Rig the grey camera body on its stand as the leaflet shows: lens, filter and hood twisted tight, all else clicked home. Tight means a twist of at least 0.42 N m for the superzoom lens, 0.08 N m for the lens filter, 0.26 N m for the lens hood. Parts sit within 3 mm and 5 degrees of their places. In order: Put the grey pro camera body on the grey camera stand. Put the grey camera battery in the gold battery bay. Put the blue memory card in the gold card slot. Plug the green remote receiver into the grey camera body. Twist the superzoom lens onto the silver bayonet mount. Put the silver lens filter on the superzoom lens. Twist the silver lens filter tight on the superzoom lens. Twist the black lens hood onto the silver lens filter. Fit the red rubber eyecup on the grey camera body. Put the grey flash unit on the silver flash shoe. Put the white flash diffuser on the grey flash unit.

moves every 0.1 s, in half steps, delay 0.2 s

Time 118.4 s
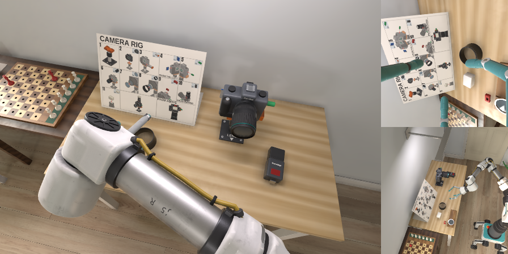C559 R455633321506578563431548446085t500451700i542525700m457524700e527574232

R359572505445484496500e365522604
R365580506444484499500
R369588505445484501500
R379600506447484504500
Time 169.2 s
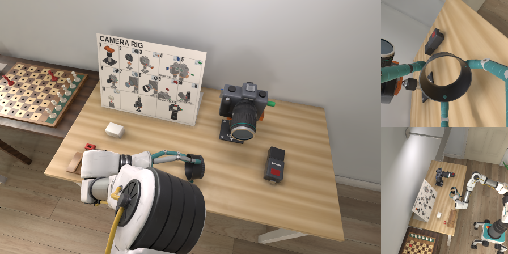C559 R507671312585545529454589495079t500457699i541524699m460524699e502575252

R546462486514430514500e696552333
R549460487516430509500e682568304
R553454489519432504500e658572282
R560454489521432498500e630576262
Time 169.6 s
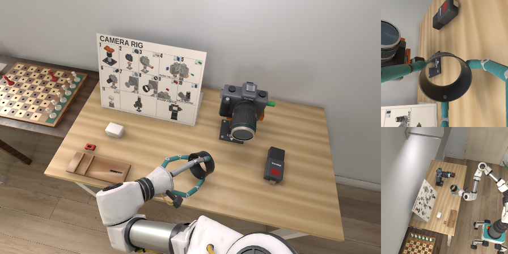C559 R513667311564550559450585483079t500457699i541524699m460524699e536582225

R568450491524432493500e598586250
R578444494529434486500i458478488m542478488e565602248
R593434491533442473500e532598274
R609422490538458460500e506576321
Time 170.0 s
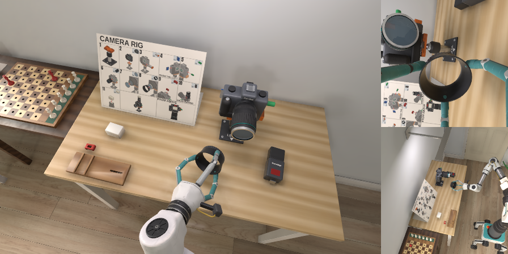C559 R521658312534541585458587475079t500457699i541524699m460524699e554596185

R604432501533474459500
R577454518522488468500
R542476530
R514488524
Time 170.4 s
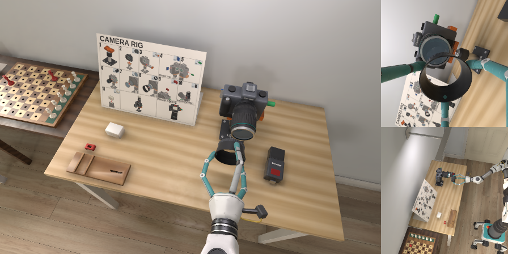C559 R538644312518516597484598486079t500457698i541525699m460524699e555605162

R502492511503500498500
hold
R499496498
hold
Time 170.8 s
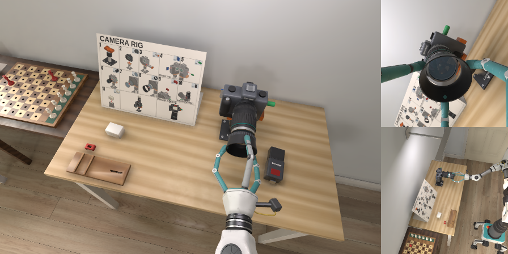C559 R541643316518514597487598488079t500457698i541525699m460524699e556605164

hold
R498496508
R501498519
R502498528498500501500t500528495m543479488
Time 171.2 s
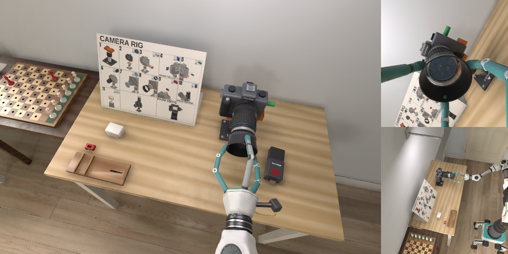C559 R541643316518513597487599489079t500457698i541525699m460524699e556605165

R502498528
R501496523
R498496516
R499496510
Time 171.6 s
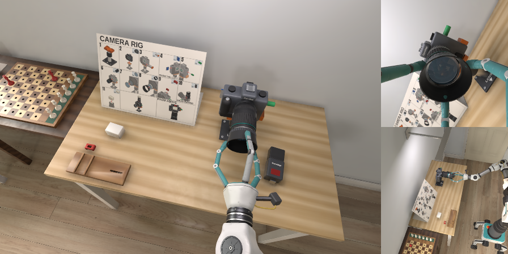C559 R542643320518514597486598488079t500457698i541525699m461525699e556604169

R499496510t500526495m542477487
Ri458478488
hold
Ri458478489m541477488
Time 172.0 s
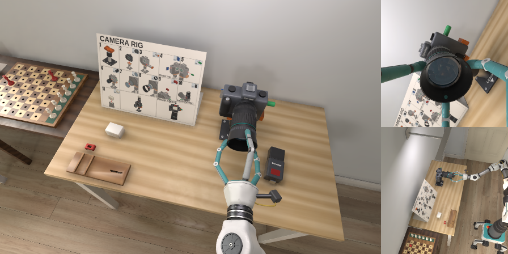C559 R542643321518514597487598489079t500458698i541526699m461526699e556604170

R499496506
R494496492
R492496477
R492496474
Ri457477488m542478488
R495496489
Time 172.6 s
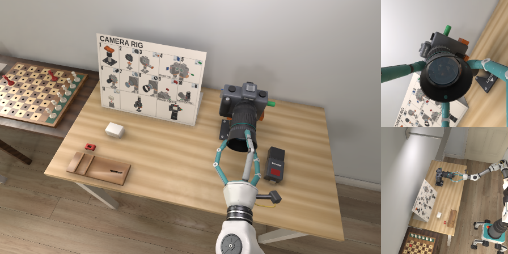C559 R541643319518514597487598488079t500457698i541526699m461525699e556605167

hold
hold
hold
hold
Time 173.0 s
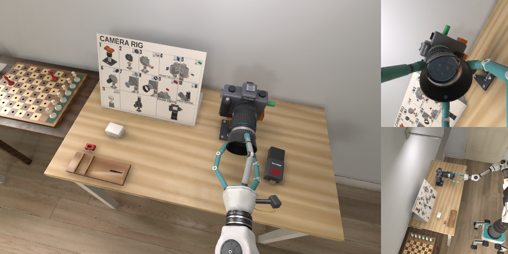C559 R541643317518514597487598488079t500458698i541526699m461525699e556605166

hold
hold
R496494498
hold
hold
R497494499
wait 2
R500492507
R506488516
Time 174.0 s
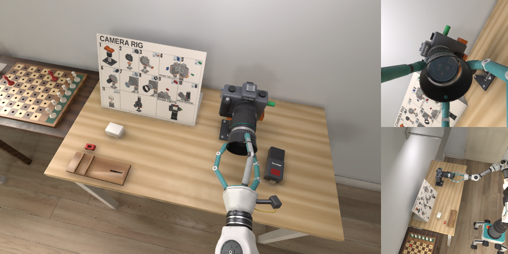C559 R541643317518514597486598488079t500458698i541526699m461525699e556605166

R504490517
R501494512
R496496505
R495498503
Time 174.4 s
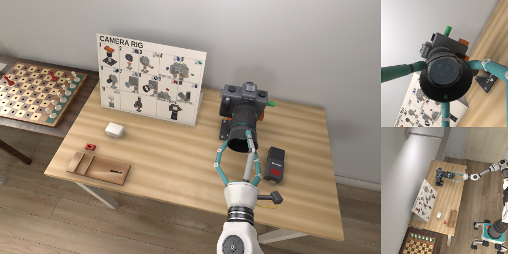C559 R542642320518514597487598488079t500458698i541526699m461525699e556604168

hold
R494500502
hold
R493500504
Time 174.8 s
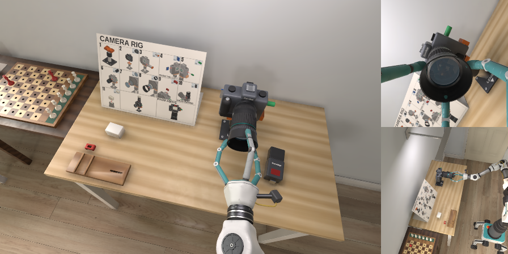C559 R542642320518514597487598488079t500458698i541526699m461525699e556604169

R496496505
R500494507
hold
hold
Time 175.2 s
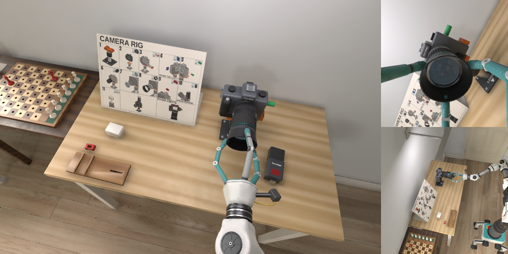C559 R541642321518514597487598488079t500458698i541526699m461525699e556604170

hold
Rt500526496i459476488m542478487
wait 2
R497494502
R499494506501500502500
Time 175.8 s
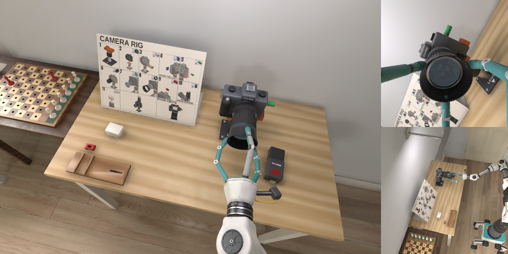C559 R542643322518514597486598488079t500457699i541526699m462526699e556604170

R499494506505500518500
R501496504508500538500
R502496503511500553500t500525496i457477488m540476487
R502496503510500558500
R502496503511500560500i455478488m539475488
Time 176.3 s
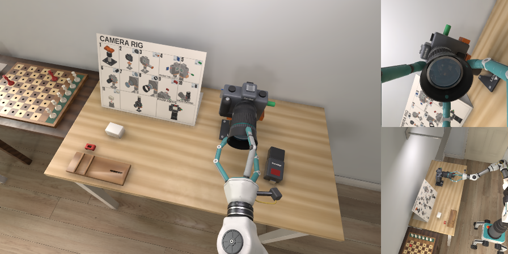C559 R542642322517513598474596491079t500458699i542525699m463527699e556605170

R502496503511500560500
R502498503511500560500
R502498503511500560500
R502498503511500560500
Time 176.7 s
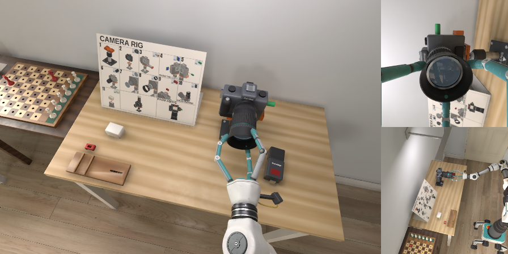C559 R542642322512512599442581498079t500458699i541526699m462525699e556606169

R502498503511500560500
R501498504512500562500
R501498504513500559500
R499498503511500548500
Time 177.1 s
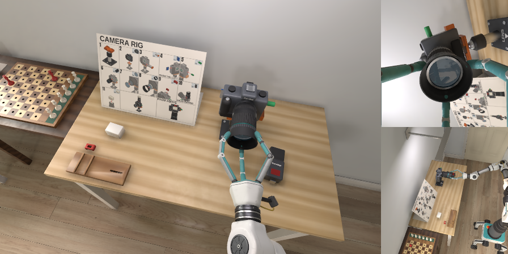C559 R542643322509508599418557503079t500458699i542525699m462526699e556607168

R499498503507500536500
R499498503503500522500
Ri454479488m538474488
Ri454482488
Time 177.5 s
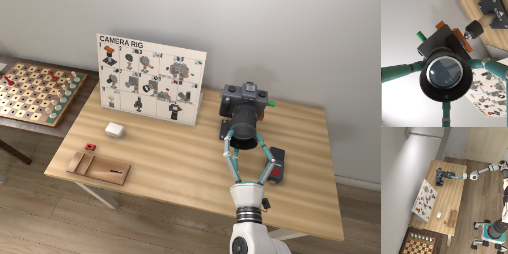C559 R542643322507505600405532505079t500457699i543524699m464527699e556607168

Rt501526496i454483488m536472488
hold
Rt501519497i465486493m528478492
R498498501501500497500t500507499i488496499m510492499
R496498498499500491500t500499500i501500500m500501500
R496498498499500491500t500499500i501500500m499501500
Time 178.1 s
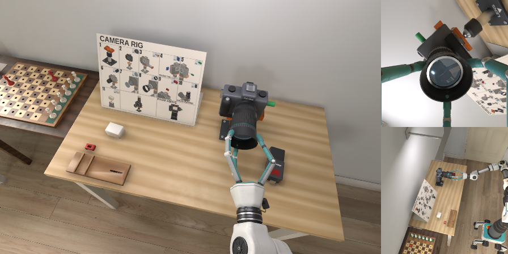C559 R542642322507505600405532505080t500457699i544524699m463528699e556607168

Rt500498500i501500500m499501500
Rt500498500i502500500m499501500
R496496493t500493500i504502500m496502500
R496494469t500489500i507504500m491502500
